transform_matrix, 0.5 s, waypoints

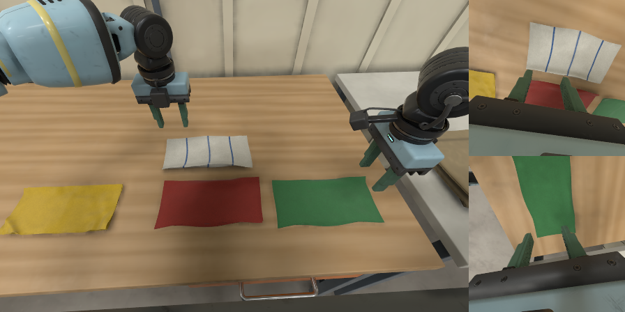R 420 -303 962, 0 0 -100, 100 0 0, 50. L 598 129 966, 1 0 -100, 0 -100 0, 50. Base. Head -3 50. Camera 182 -5 1324, 64 -3 -77, -5 -100 0
right matrix: 0.003 1.000 0.001 0.420 1.000 -0.003 -0.005 -0.303 -0.005 0.001 -1.000 0.962; gripper: 0.050
left matrix: 1.000 0.002 0.008 0.598 0.002 -1.000 -0.003 0.129 0.008 0.003 -1.000 0.966; gripper: 0.050
base: 0.000 0.000 0.000
head: -0.050 0.881

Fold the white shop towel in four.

right matrix: 0.003 1.000 0.000 0.420 1.000 -0.003 -0.006 -0.302 -0.006 0.000 -1.000 0.962
left matrix: 1.000 0.002 0.007 0.598 0.002 -1.000 -0.003 0.130 0.007 0.003 -1.000 0.965
base: 0.001 -0.049 0.000
head: -0.050 0.882
